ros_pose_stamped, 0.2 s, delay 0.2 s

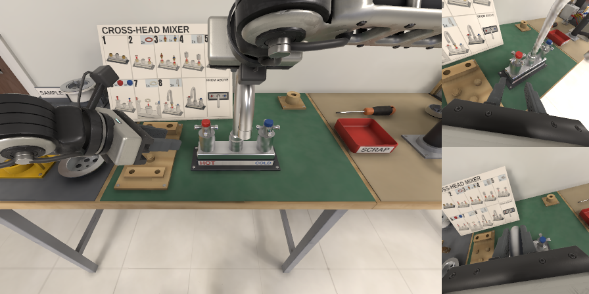R 461 -48 272, 83 -1 -56, -2 -100 -1, 22. L 414 102 142, 56 -58 -59, -72 -69 0, 40. Base. Head -1 44. Camera 119 -2 399, 72 -1 -69, -2 -100 0
right_pose: {position: {x: 0.4612, y: -0.0477, z: 0.2716}, orientation: {x: -0.882, y: 0.011, z: -0.471, w: 0.002}}
right_gripper: {position: 0.0217}
left_pose: {position: {x: 0.4142, y: 0.1025, z: 0.1418}, orientation: {x: 0.819, y: -0.349, z: 0.419, w: 0.176}}
left_gripper: {position: 0.0395}
base: {forward: 0.0000, left: 0.0000, turn_left: 0.000}
head: {pan: -0.018, tilt: 0.767}

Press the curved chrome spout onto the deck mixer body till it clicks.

right_pose: {position: {x: 0.4623, y: -0.0467, z: 0.2757}, orientation: {x: -0.888, y: 0.009, z: -0.460, w: -0.001}}
right_gripper: {position: 0.0114}
left_pose: {position: {x: 0.4162, y: 0.1028, z: 0.1408}, orientation: {x: 0.820, y: -0.349, z: 0.417, w: 0.177}}
base: {forward: 0.0002, left: 0.0001, turn_left: 0.000}
